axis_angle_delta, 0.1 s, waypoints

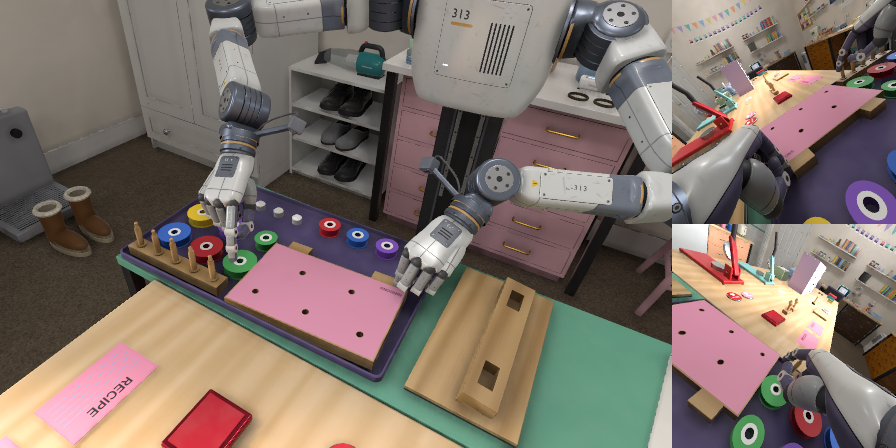R 615 -247 57, 10 19 -98, 98 14 12, 0, tips 32 78 95, 29 111 121, 5 40 64, -10 38 59, -22 37 55. L 564 22 22, 19 -27 -95, -95 21 -25, 0, tips 21 -44 80, 18 -45 123, 6 -44 74, -10 -40 66, -22 -39 60. Base. Camera 1086 122 535, -73 -31 -60, -43 90 6

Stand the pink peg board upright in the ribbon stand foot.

right position: 0.1 0.1 0.0; rotation: -0.47 -0.48 0.74 0.5; thumb: 0.0 -0.1 0.0; index: 0.0 0.0 0.0; middle: 0.0 0.0 0.0; ring: 0.0 -0.1 0.0; little: 0.0 0.0 0.0
left position: 0.0 0.0 2.0; rotation: 0.33 0.88 -0.36 1.5; thumb: 0.1 0.0 0.0; index: -0.1 -0.2 0.1; middle: 0.0 0.0 0.0; little: 0.0 0.0 0.0
base: 0.0 0.0 0.0
